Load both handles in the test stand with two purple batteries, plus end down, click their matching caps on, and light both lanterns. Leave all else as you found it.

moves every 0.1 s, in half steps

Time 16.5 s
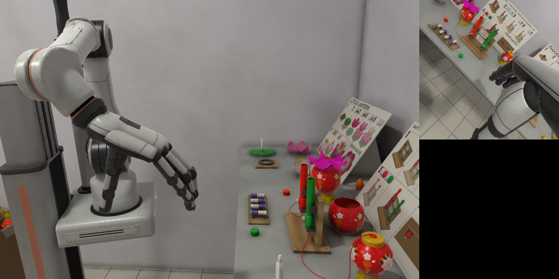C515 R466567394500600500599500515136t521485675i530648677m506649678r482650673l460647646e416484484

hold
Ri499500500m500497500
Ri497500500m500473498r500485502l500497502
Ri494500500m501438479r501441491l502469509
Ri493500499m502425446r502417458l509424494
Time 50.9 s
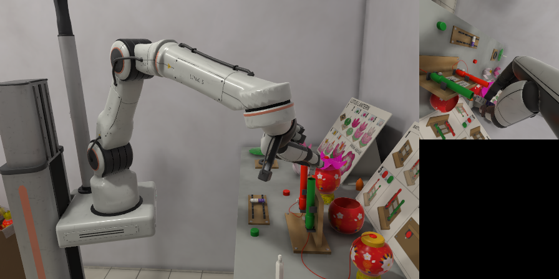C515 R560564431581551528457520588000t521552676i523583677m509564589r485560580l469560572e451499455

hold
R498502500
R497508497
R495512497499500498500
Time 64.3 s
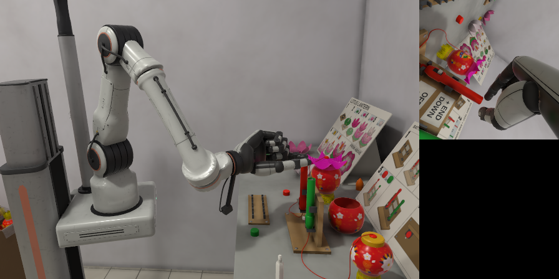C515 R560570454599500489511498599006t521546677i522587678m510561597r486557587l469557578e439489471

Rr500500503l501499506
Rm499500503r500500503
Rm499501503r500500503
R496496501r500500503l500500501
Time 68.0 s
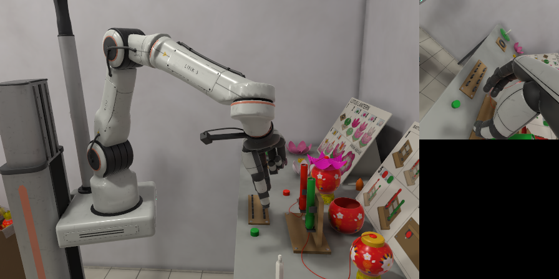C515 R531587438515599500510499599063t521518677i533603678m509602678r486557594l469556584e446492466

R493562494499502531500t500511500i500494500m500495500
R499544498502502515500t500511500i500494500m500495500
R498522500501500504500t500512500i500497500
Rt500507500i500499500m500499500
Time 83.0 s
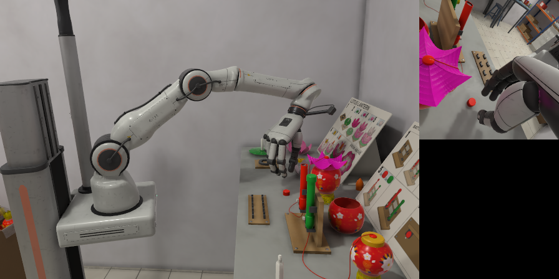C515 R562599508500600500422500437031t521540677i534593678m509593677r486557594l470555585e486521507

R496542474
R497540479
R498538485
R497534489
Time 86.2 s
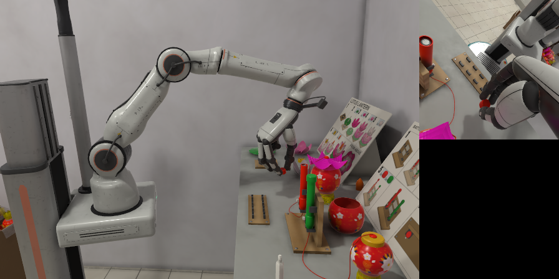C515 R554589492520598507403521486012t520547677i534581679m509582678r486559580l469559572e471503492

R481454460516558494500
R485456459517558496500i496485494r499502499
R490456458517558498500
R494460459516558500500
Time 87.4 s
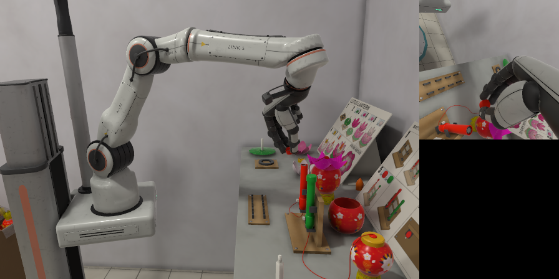C515 R554563464530595513466498594013t520547677i534581679m509582678r485561579l469559572e458497470

R519474447529550509500
R521486449529544509500
R519496455525536508500
R514510468518526509500
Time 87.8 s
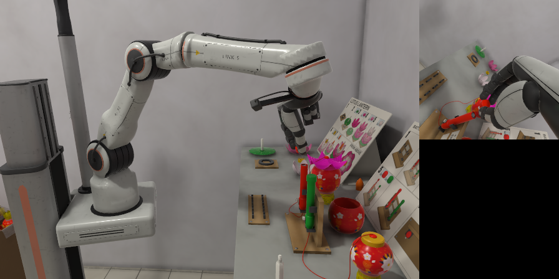C515 R558559455528594522496479598013t521547677i534581679m509582677r485561579l469559572e459500462

R509518482513516507500
R504516493
hold
hold
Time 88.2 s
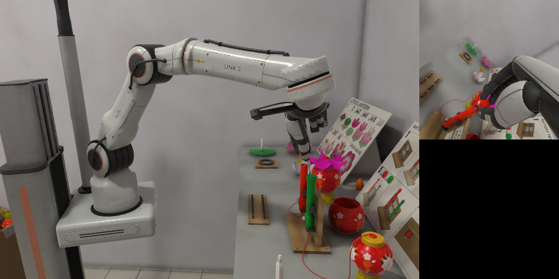C515 R560562451526593527507471595013t521547677i534581679m509582677r485561579l469559572e461502459

hold
R498498501500500500500
R498500501
R497512503
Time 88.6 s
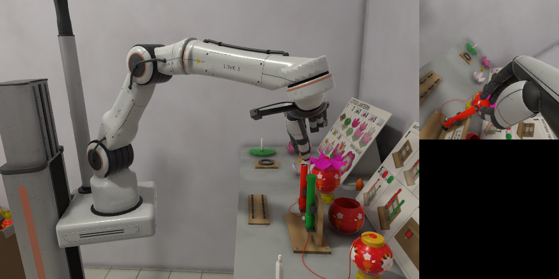C515 R560563452526593526507471595013t521547677i534581679m509582677r485561579l469559572e461502459

R499522504
R499524504
R498520501
R498512501
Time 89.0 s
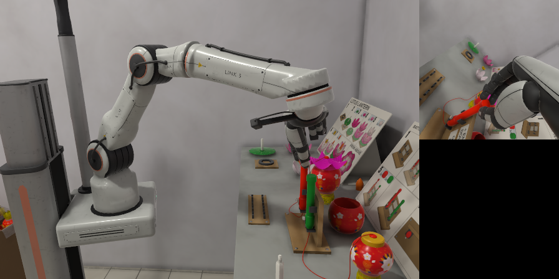C515 R560568452526593527507471595013t521547677i534581679m509582677r485561579l469559572e461503459

R500506502
R502502507
R504500509497500503500
R506498510486500513500
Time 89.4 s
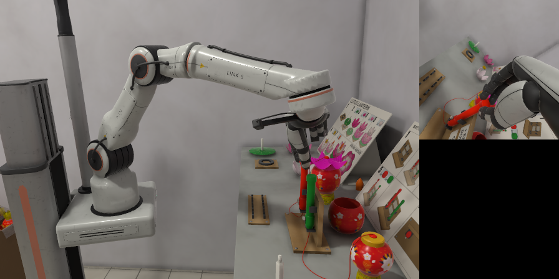C515 R561569453524594525508473596013t521547677i534581679m509582677r485561579l469559572e462503460

R508498510476500521500
R509496513473500524500
R508498510473500524500
R504500507476500521500
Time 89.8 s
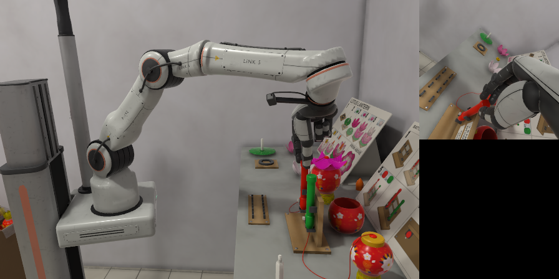C515 R562569454505600506511493599013t521547677i534581679m509582677r485561579l469559572e467506463

R502500507484500515500
R500500502492500508500
R496502499
hold
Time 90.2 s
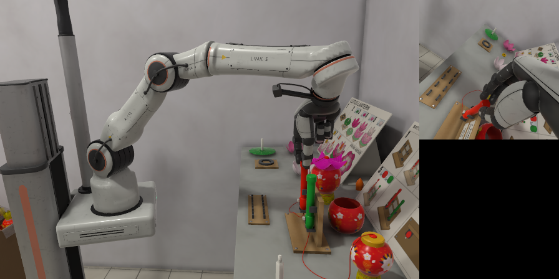C515 R562570454499600500511500599013t521547677i534581679m509582677r485561579l469559572e471508464

hold
hold
hold
R498506500
R498510501
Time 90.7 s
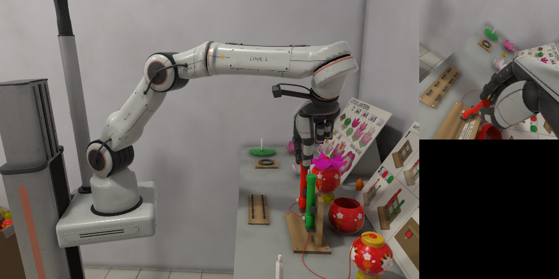C515 R562570454500600500511500599013t521547677i534581679m509582677r485561579l469559572e470508464

R498514501
R498516501
R498516500500500500500
R498514500
R498508500
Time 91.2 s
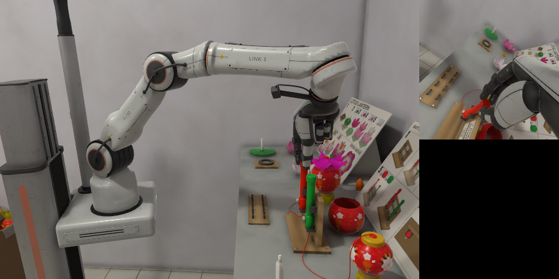C515 R562570454500600500511500599012t521547677i534581678m509581677r485561579l469559572e470507464

R498504501
R498504501
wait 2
Rt502514497i499492498m500495498
Rt500499500i500499500m500499500
Ri500501500m500501500
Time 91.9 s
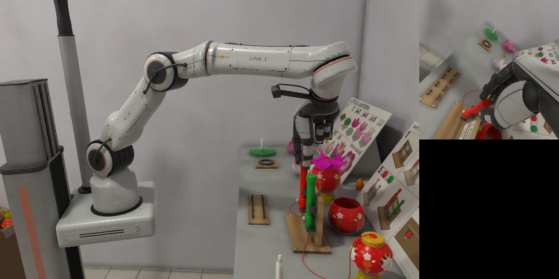C515 R562570454500600500511500599014t521545677i535581679m509582677r485561579l469559572e470507464

R498504500t500499500i499502500m500502500
Rt500499500i499502500m500502500
Rt500498500i500503500m500503500
Rt501492499i500513499m500509500r500498505l501498505
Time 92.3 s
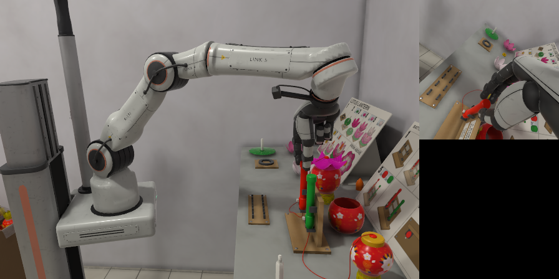C515 R562571454500600500511500599019t521543677i534584679m509584677r485561579l469559572e470508464

Rt501495499i500514499m500509500l500498505
R498498501t500498500i500507500r501496506l501497508
Rt500501500i500499500m500502501r500498507l500499505
Rr500499506l500500504
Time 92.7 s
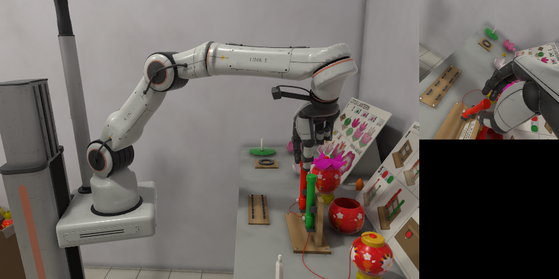C515 R562571454500600500511500599034t521539677i534595678m509593678r486557588l469556580e470507464

Rt500501500r500501505l501500502
Rr500500503l501500502
Rr500500502l501500502
Rl500500502
Rr500500501l501499501
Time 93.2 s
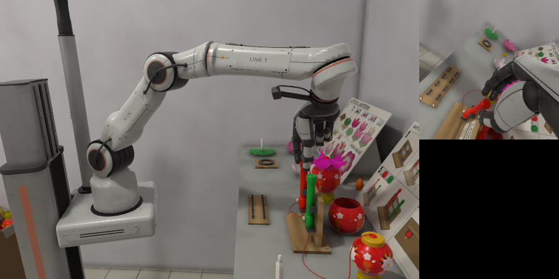C515 R562571454500600500511500599032t522540677i534593678m509594678r486557594l470556584e470507464

hold
R497498503
hold
hold
hold
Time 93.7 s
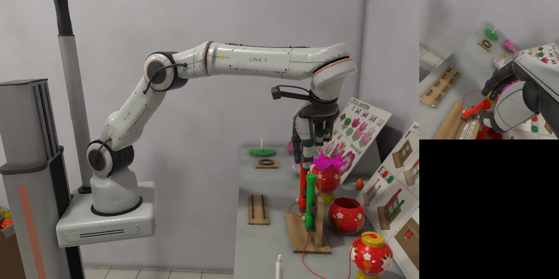C515 R562571454500600500511500599032t522540677i534593678m509594678r486557594l470555584e470507464

R494476501
R487456501
R472450504
R459462506
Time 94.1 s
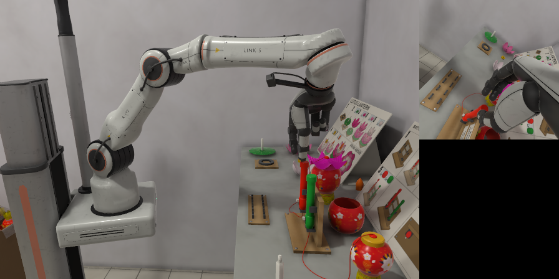C515 R558563455500600500511500599032t521540677i534593678m509594678r486557594l470555584e467505465

R447476506
R445490505
R464496504
hold
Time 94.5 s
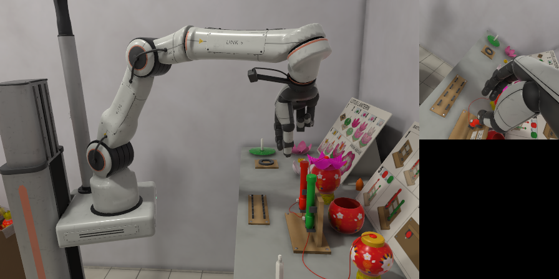C515 R549561456501600500511500599032t521540677i534593678m509594678r486557594l470555584e459498468

hold
hold
Ri500501500
R498498501t521508500i501515502m500507502r500500502
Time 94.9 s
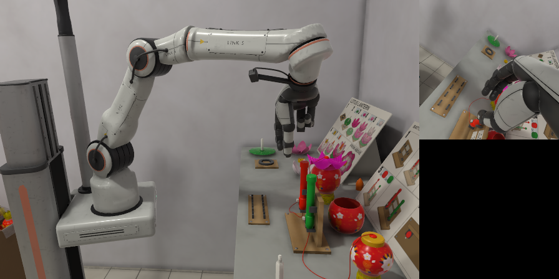C515 R549561456500600500511500599033t522540677i534595678m509594678r486557594l470555584e459498468

Rt554532489i503550498m500540507r499501524l501497507
Rt568558467i504585478m499585494r494539569l495510540
Rt547576446i502584461m498599473r487612563l482558562
Rt500576441i500547470m497575461r491636516l469608531
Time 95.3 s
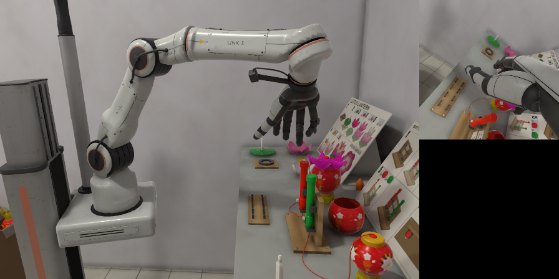C515 R549561456500600501511499599059t600613632i538691651m508696665r476637672l453589645e459498468

Rt482548462i500518484r496599473l479602492
Rt492516485i500507493m499507493r502528485l493543485
Rt502496503i495489511m499488511r501502498l499510492
Rt500479514i487447535m499431532r501470517l502490507
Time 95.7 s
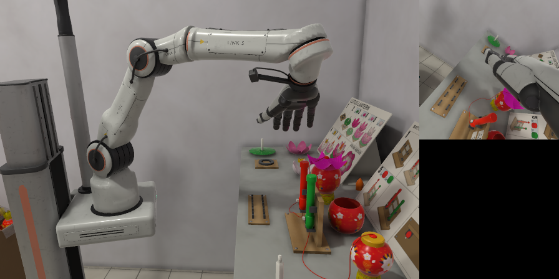C515 R549561456500600500511500599036t586640611i534691651m506704658r476693650l442664631e459498468

Rt484461519i488402538m500372505r505402514l510447517
Rt466447510i493398519m503373447r509371465l522400490
Rt452441491i500427499m504429434r508406429l522410450
Rt465460488r504468439l505454445
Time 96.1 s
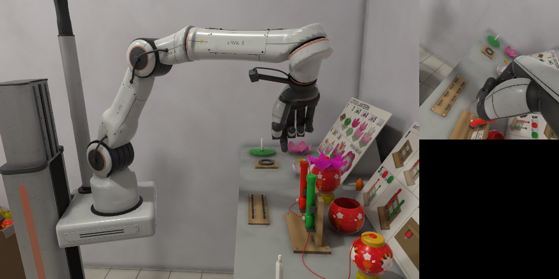C515 R549561456500600500511500599000t542575620i524575679m509562616r485557608l462556605e459498468

Rt482480492i500490498m501497489l506491470
Ri500495499m500500492r500500493l504500492
R496498501t498497499l502501494
R481498502501496494500i500498499l502501495
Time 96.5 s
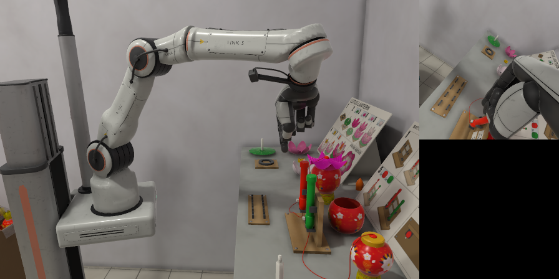C515 R549561456500600501510499599000t531563614i525567677m509562606r486557594l468555586e459498468

R469502501503492488500
R467510498503488478500
R473524493506482468500i500502501
R480534491508476461500
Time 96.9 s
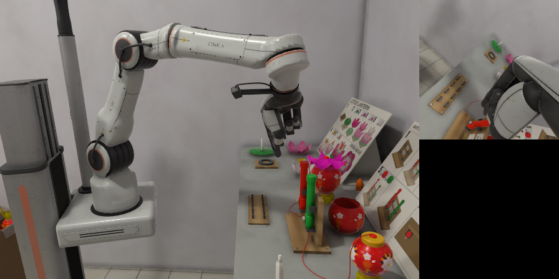C515 R544565455520598505498495600000t530562614i525566676m509562606r486557594l468555585e450493470

R486544488510474457500
R491550487511472455500
R497556489510470453500
R502560490508470450500
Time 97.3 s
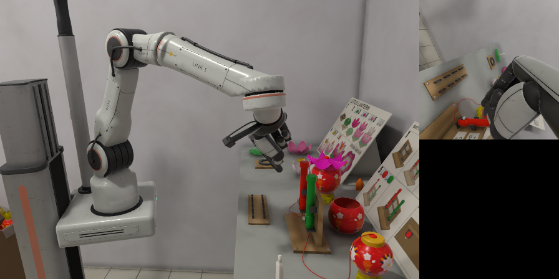C515 R544574453546587518477492597000t530562614i525567676m509562606r486557594l468555585e446492468

R507564489510470453500
R514566493509472455500
R523564497508476461500
R526554504504482474500
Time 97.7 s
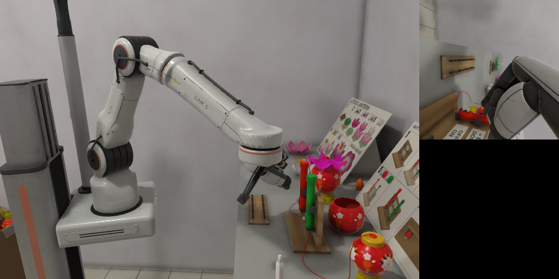C515 R550589453568563537454498589000t530562614i525567676m509562606r486557594l468555585e452497460

R522538510501490486500
R512518509
R503502503499500498500
hold
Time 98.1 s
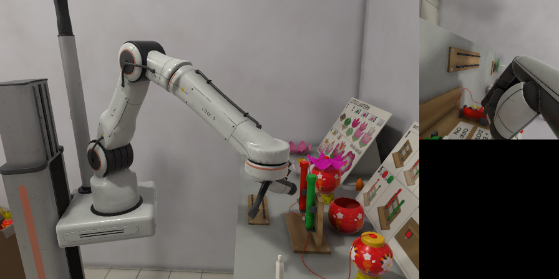C515 R553592454570560539451500587000t530562614i525567676m509562606r486557594l468555585e456500458

hold
R507502498
R514506495500502500500
R513510497
R508510500
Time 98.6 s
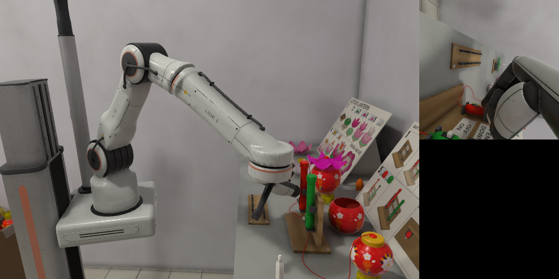C515 R555594453570560538452500588000t530562614i525567676m509562606r486557594l468555585e458502457

R504512499
R502516500
R500514502
R498510501
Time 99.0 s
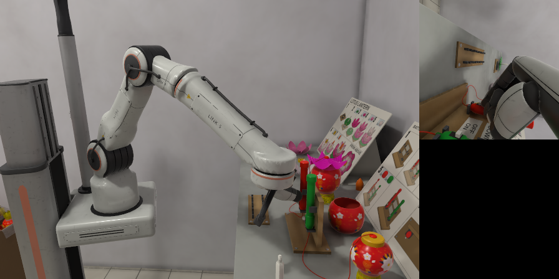C515 R556597453570560538452500588000t530562614i525567676m509562606r486557594l468555585e459503456

R498500501i499502501
R498492501
R498490501
hold
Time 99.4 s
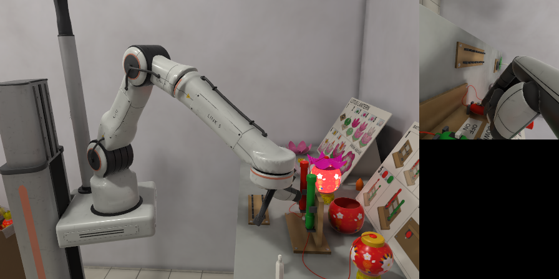C515 R556597453570560538452500588000t530562614i524569677m509562606r486557594l468555585e459503456

hold
Ri500499500
R496498501
R484492498500502500500
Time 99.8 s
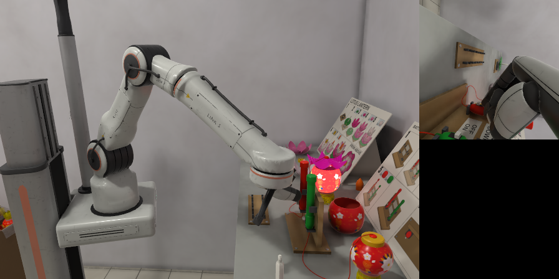C515 R555597453570560538452500588000t530562614i525567677m509562606r486557594l468555585e459503456

R471486493500508502500
R461478476501516502500
R459472457502524500500
R465472440500530500500
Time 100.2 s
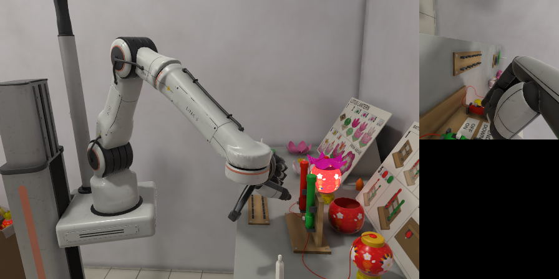C515 R548592445575560528466499594000t530562614i525567676m509562606r486557594l468555585e451498458

R474476428498532500500
R492488432498528500500
R506500442498522500500
R519510465498512500500
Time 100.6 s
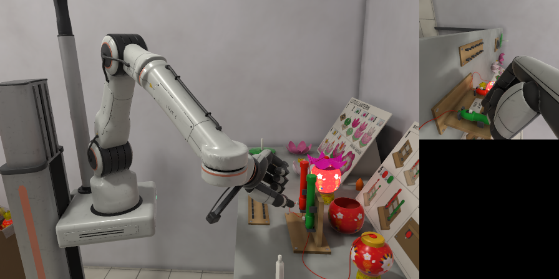C515 R547590430579560513484500599000t530562614i525567676m509562606r486557594l468555585e445496457

R522514487
R515512499
hold
hold
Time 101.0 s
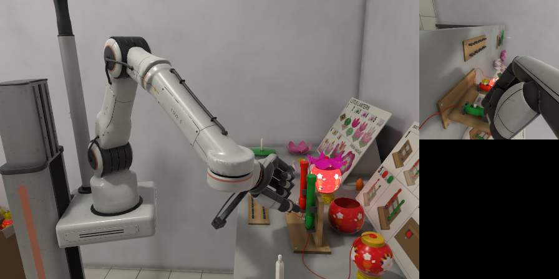C515 R550592429579560512485500599000t530562614i525567676m509562606r486557594l468555585e447497455

R498498501500500500500
hold
R500498500
R508502500
R515506498
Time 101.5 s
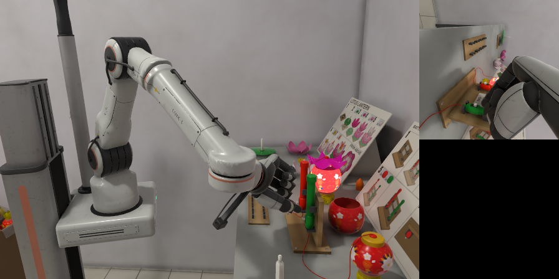C515 R551593429579560512485500599000t530562614i525567676m509562606r486557594l468555585e448498454

R515510499
R508512500
R504514501
R502514500
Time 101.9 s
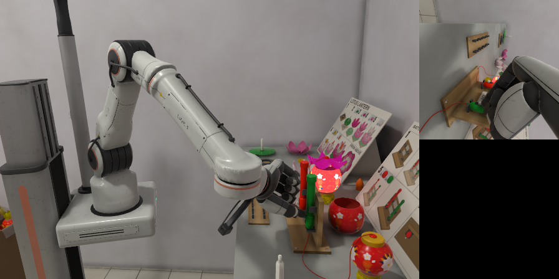C515 R553596429579560513484500599000t530562614i525567676m509562606r486557594l468555585e450500453

R500514500
R500512502
R498502501i500502501
R498494501
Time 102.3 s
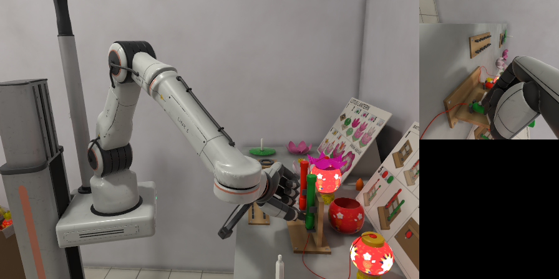C515 R553598429579560512485500599000t530562614i525568677m509562606r486557594l468555585e451500452

R498492501
R500494502i499500500
Ri500499500
hold
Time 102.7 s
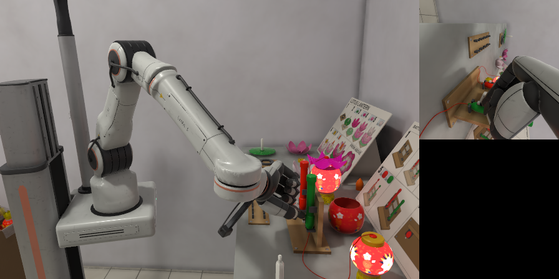C515 R553597429579560512485500599000t530562614i524568677m509562606r486557594l468555585e450500452

R496496501
R481488503
R462478505500504500500
R443458505
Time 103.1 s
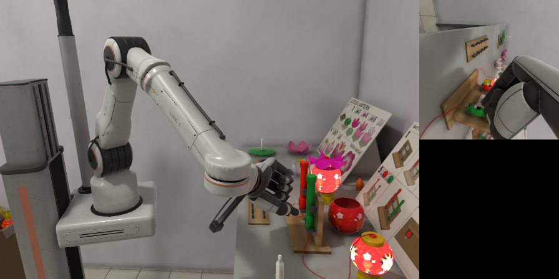C515 R547594429579560511486500599000t530562614i525568677m509562606r486557594l468555585e447497454

R433442504502502500500
R433434506
R438436508500496500500
R453450507
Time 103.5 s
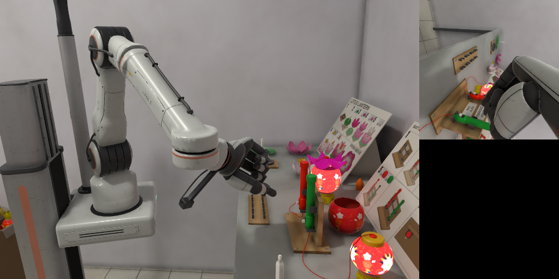C515 R533580430579560511486500599000t530562614i525568677m509562606r486557594l468555585e436490463

R468466506500494502500
R484482504
R495494503500498500500
R500500502
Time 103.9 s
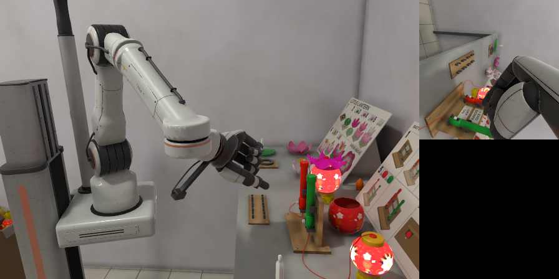C515 R530577431579560512484500599000t530562614i525568677m509562606r486557594l468555585e433489466

hold
hold
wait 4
Rt500501503i499504502m500500501
Rt499500521i498524506m499501516r500499507l500500502
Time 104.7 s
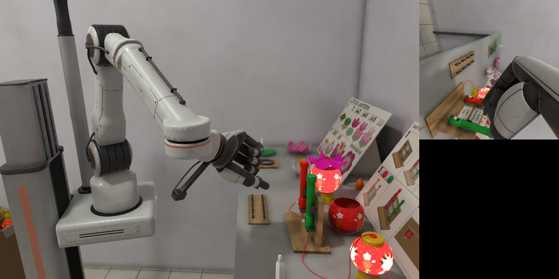C515 R530577431579560512484500599000t530562615i524569677m509562606r486557594l468555585e433489465

Rt495477552i500544506m498516545r499503536l501496520
Rt492438557i504563502m497556564r497531568l498514554
Rt494430534i505550497m498574550r497579566l493560564
R500498502t497450507i503529496m499557521r498579536l491591535
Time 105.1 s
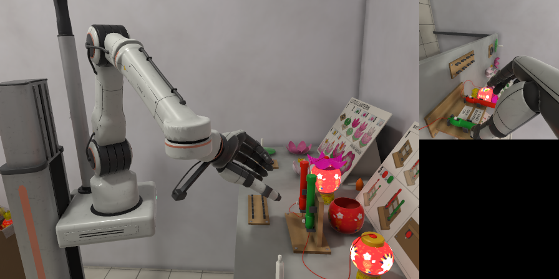C515 R530577431579560512484500599111t522498678i528634681m505627678r482613674l464594654e433489465

Rt499478497i503519495m500529501l495566505
Rt499492498m500516499r500521498l499530491
Rr500512498l500511495
hold
